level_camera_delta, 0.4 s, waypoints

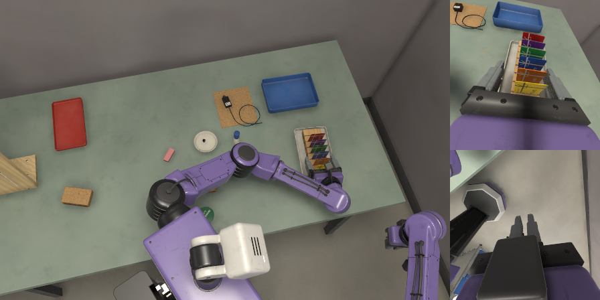R 522 1203 244, 0 100 0, 100 0 -8, 13. L 373 1354 576, -8 47 88, 100 0 9, 82. Base. Camera 1438, 2 91 41, 100 -2 0

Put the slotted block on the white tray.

R500500500500500500500 L472418515488499499500 B500500500
